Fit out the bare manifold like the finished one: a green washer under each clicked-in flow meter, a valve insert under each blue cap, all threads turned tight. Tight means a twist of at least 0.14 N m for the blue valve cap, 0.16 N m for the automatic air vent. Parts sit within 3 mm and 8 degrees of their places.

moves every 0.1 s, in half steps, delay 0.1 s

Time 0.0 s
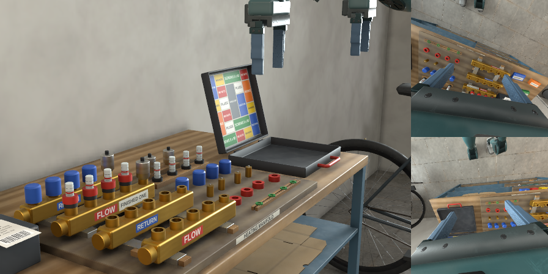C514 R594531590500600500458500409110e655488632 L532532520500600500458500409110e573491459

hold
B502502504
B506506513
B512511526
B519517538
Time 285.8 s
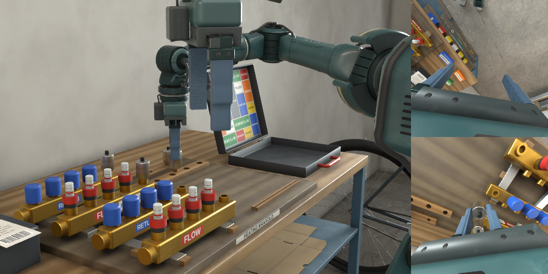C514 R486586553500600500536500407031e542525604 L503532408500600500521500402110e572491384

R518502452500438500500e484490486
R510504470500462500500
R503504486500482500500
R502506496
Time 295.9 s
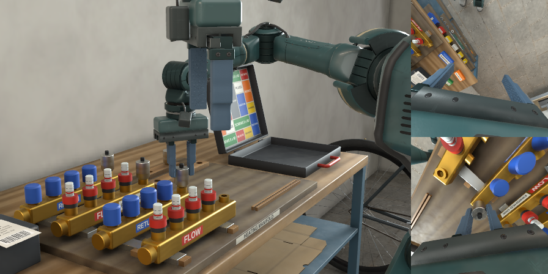C514 R489594548500600500402500483031e539525602 L503532408500600500521500402110e572491384

R500502500498610501500
R500502500498610501500e503494501
R500502500500610500500
R500502500501610502500
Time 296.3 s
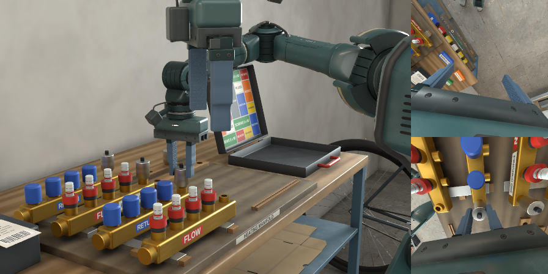C514 R489594548500600500427500569031e539524601 L503532408500600500521500402110e572491384

R500502500501610502500
R500502500500610500500e499496498
R500502500501610502500
R500502500501608502500
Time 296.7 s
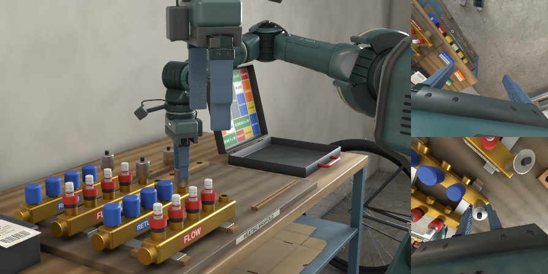C514 R489594548500600500492500600031e539524601 L503532408500600500521500402110e572491384

R500502500500608500500e499496498
R500502500500610500500
R500502500500610500500
R500502500500610500500e498494497
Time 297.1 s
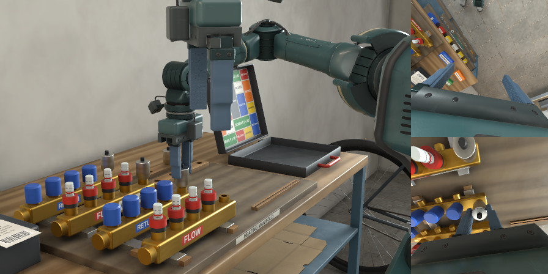C514 R489594548500600500568500574031e539524601 L503532408500600500521500402110e572491384

R500502500500610500500
R500502500500608500500
R500502500500608500500
R500502500500604500500e498496497
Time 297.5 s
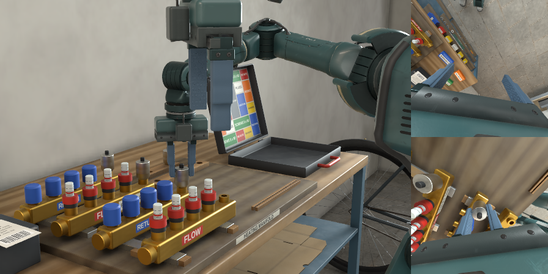C514 R489594548500600500600500490031e539523601 L503532408500600500521500402110e572491384

R500500500500584500500
R500500500500560500500
R500500500500530500500
hold
